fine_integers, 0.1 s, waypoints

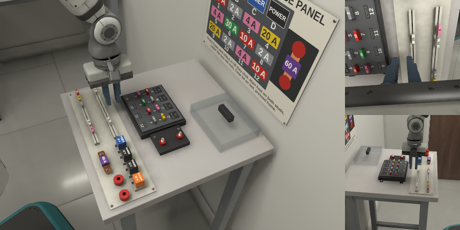R 473 -90 61, 0 -1 -100, -94 33 -1, 15. Camera 153 -598 626, 51 46 -73, 70 -71 5
47330,-8972,6058,18208,-25574,143,1543

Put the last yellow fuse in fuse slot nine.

43496,-112,6058,18295,-25520,-48,1543
